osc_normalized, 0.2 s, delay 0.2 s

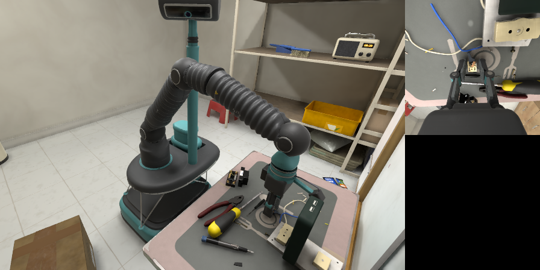R 126 644 15, 0 0 -100, 100 -7 0, 28. Camera 564 737 477, -67 -55 -49, -65 76 3

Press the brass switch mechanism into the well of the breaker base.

[0.000, 0.000, 0.000, 0.000, 0.000, 0.000, 1.00]
